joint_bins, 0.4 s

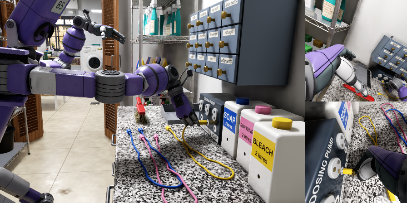R joints 116 24 -80 59 -131 92 -17, 732 -230 51, 66 11 -75, -34 -84 -42, 0, tips 14 37 125, 16 53 126, 7 44 69, -10 40 61. L joints 100 64 -8 105 91 -85 73, 498 277 389, 27 -81 -51, -95 -30 -2, 96, tips 15 12 123, 21 -106 124, 4 -106 125, -13 -107 122. Torso joints 342. Base. Camera 246 -1057 338, 33 92 -21, 94 -33 2

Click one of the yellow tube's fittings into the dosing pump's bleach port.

131 115 128 101 128 122 118 2 128 128 128 128 128 128 128 128 125 128 128 126 128 128 128 128 128 128 128 255 128 128 128 128 128 128 128 128 128 128 128 128 128 128 128 128
